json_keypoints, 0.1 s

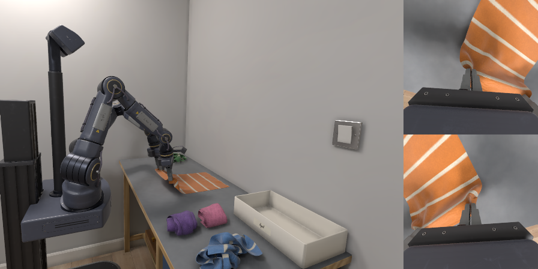R 457 -90 839, 19 9 -98, -41 -90 -16, 3. L 457 104 839, 20 -7 -98, 40 -90 15, 2. Base. Camera 87 -1167 1231, 44 89 -14, 90 -44 4
{"right": {"points": [433.5, -100.3, 956.7, 461.3, -79.7, 841.3, 452.1, -99.9, 837.6]}, "left": {"points": [433.3, 112.7, 956.3, 461.4, 93.8, 840.7, 452.4, 113.9, 837.4]}, "base": [0.0, 0.0, 0.000]}

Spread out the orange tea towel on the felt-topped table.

{"right": {"points": [417.8, -96.9, 939.8, 437.9, -79.1, 822.3, 428.2, -99.3, 819.7]}, "left": {"points": [416.2, 110.5, 939.2, 437.0, 93.9, 821.6, 427.6, 113.7, 819.2]}, "base": [-0.1, -0.2, 0.000]}
